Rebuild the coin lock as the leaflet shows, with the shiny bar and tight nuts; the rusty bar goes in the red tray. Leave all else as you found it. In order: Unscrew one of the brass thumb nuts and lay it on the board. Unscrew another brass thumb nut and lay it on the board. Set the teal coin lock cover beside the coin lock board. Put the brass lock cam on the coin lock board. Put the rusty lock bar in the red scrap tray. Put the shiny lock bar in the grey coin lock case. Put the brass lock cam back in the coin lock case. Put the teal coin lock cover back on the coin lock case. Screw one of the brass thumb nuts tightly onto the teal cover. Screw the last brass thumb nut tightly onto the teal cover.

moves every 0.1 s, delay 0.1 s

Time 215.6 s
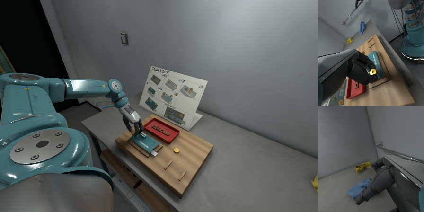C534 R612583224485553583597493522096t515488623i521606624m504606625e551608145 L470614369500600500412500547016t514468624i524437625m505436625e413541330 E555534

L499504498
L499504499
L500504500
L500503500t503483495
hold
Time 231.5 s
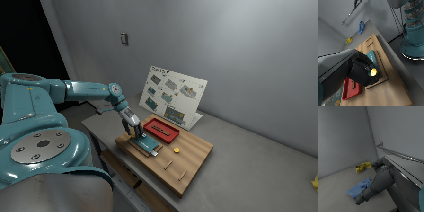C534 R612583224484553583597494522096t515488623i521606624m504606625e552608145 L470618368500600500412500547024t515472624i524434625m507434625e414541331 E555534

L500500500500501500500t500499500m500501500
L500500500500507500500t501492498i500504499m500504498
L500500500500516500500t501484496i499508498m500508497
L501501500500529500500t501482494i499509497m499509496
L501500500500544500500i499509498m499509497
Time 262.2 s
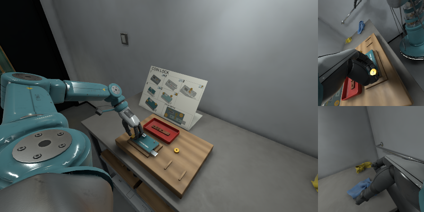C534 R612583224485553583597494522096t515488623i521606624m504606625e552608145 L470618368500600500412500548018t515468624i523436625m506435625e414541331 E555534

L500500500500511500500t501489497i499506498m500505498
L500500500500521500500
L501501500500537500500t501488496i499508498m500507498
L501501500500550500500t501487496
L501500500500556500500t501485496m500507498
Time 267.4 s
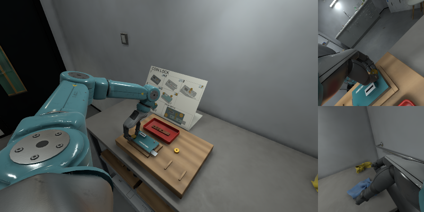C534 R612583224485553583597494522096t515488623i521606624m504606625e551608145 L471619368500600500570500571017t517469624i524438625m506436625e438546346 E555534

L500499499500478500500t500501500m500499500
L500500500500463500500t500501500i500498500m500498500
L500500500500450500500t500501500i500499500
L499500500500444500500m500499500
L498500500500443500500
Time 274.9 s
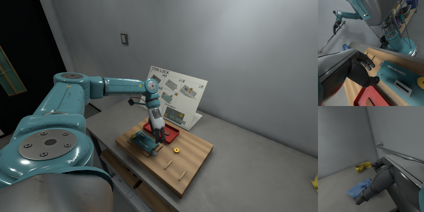C534 R612583223484553583597494522096t515488623i521606624m504606625e552608145 L502613358499600501439499579031t516476624i524431625m506430625e434545344 E555534

L535500489500452498500
L532500490500457498500
L529501490500461499500
L525506491500467499500
L520512493500474498500
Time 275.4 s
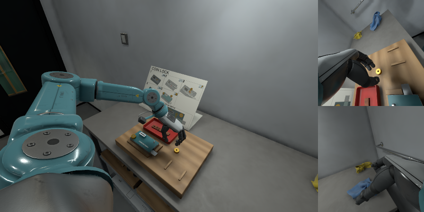C534 R612583224484553583597494522096t515488623i521606624m504606625e551608145 L518614354499600500401499516031t516477624i524431625m506430625e430544342 E555534

L511517496500486499500
L504517498501495499500
L501511499
hold
hold
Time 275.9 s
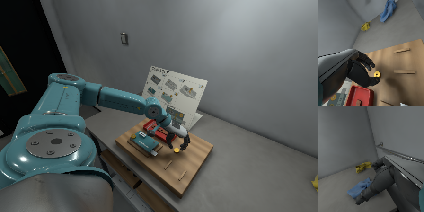C534 R612583223485553583597494522096t515488623i521606624m504606625e552608145 L521620352500600500400500503031t516477624i524431625m506430625e431546343 E555534

hold
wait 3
L500506502
L500511503
L500512502
L500509501
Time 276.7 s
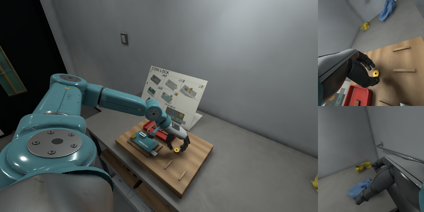C534 R612583223484553583597494522096t515488623i521606624m504606625e551608145 L521623353500600500400500503031t516477624i524431625m506430625e432547343 E555534

L500508500
L500507500
hold
hold
L500500500
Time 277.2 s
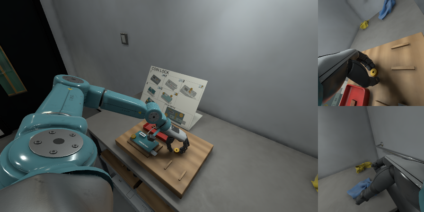C534 R612583223484553583597494522096t515488623i521606624m504606625e552608145 L521626353500600500400500503031t516477624i524431625m506430625e433548344 E555534

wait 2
Lt500496500i500505500m500505500
Lt500490500i500510500m500510500
Lt500500501i500501500m500499500
Lt500494499i499502499m500502499
Lt501488497i499505498m500504498
Lt501482494i499510497m499510497
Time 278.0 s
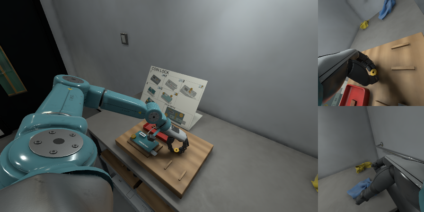C534 R612583223484553583597494522096t515488623i521606624m504606625e552608145 L521626353500600500400500503019t516470624i524436625m507435624e433548344 E555534

hold
Lt501486496
hold
hold
hold
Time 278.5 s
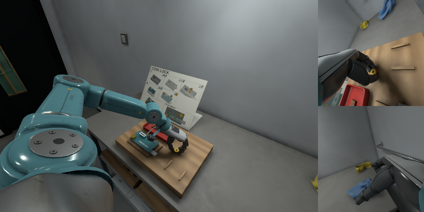C534 R612583223484553583597494522096t515488623i521606624m504606625e552608145 L521626353500600500400500503017t516469624i524437625m506437624e433548344 E555534

L500491500
L500480500
L499472501500499500500
L495470502
L484476506499496500500
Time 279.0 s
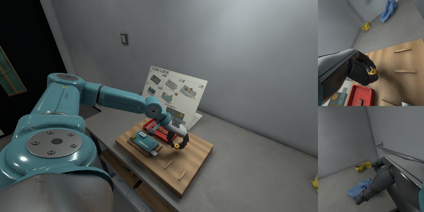C534 R612583223484553583597494522096t515488623i521606624m504606625e551608145 L520616354500600501400500502017t516469624i524437625m506437624e430545342 E555534

L472484510499493500500
L463493514500491500500
L459498515500491500500
L460500514500491500500
L465500513500492501500
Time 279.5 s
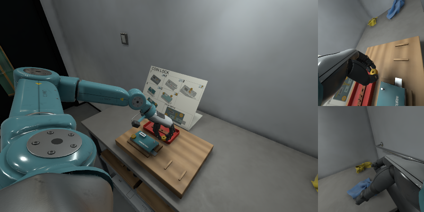C534 R612583223484553583597494522096t515488623i521606624m504606625e552608145 L502612360501600500401501488017t516469624i524437625m506437624e417538333 E555534

L475503509500495501500
L485506505500497500500
L494505503e498503498
hold
hold
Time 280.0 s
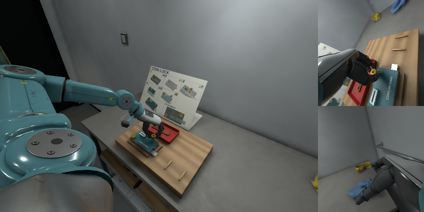C534 R612583223484553583597494522096t515488623i521606624m504606625e552608145 L495613363500600500402500482017t516469624i524437625m506437624e413536330 E555534

hold
hold
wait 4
L501501495
L502502490
L501504491
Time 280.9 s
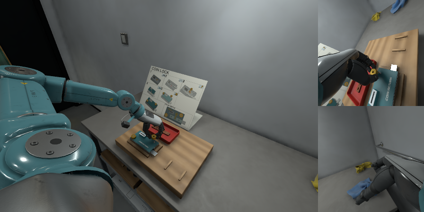C534 R612583223484553583597494522096t515488623i521606624m504606625e551608145 L495614361500600500402500482017t516469624i524437625m506437624e413536330 E555534

L501504495
L500504498
L500504499
L500504500
L500503500
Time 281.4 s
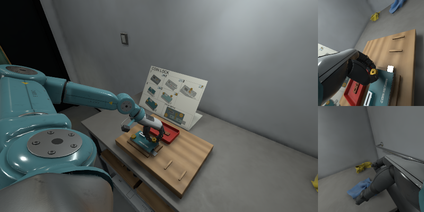C534 R612583224485553583597494522096t515488623i521606624m504606625e551608145 L496616359500600500402500482017t516469624i524437625m506437624e413536330 E555534

Lt500486496i498508498m501507498
hold
L500500500
hold
hold
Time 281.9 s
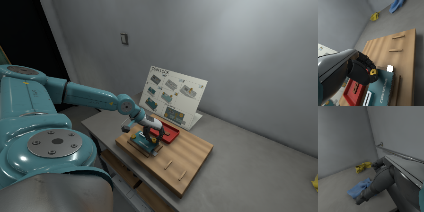C534 R612583223484553583597494522096t515488623i521606624m504606625e551608145 L495616359500600500402500482017t515469624i524438625m507437625e413536330 E555534

L500503501
L500506501500501500500
L500506501500510501500
L500503501500522501500
L499502502500534500500t501487496i499507498m499506498
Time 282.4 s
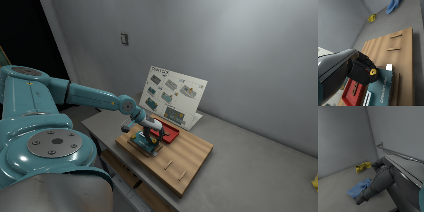C534 R612583224485553583597493522096t515488623i521606624m504606625e551608145 L496618360499600500400499497017t515469624i524438625m507437625e415538332 E555534

L500501501500542500500
L500501501500548500500
L500501501500553500500m500505498
L501501502500556500500
L501501501500558500500t499487496
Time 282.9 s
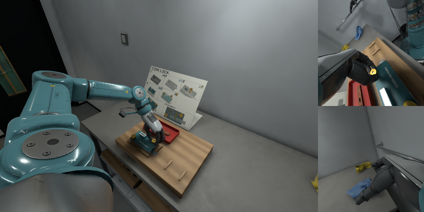C534 R612583224485553583597494522096t515488623i521606624m504606625e552608145 L496618360501600500433500574017t516469624i524438625m506437624e429545342 E555534

L501501501500558501500e546511520
L501501501500558501500
L501501501500558501500
L501501501500558501500
L501501500501558500500
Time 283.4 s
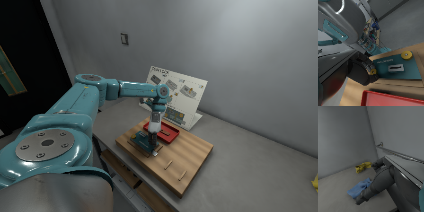C534 R612583224485553583597493522096t515488623i521606624m504606625e551608145 L496618360500600500530500595017t516469624i524437625m506437624e450549349 E555534

L502501500501557500500
L501501500500557501500e517498503
L501501500500558501500
L501501499500558500500
L501501499501558500500
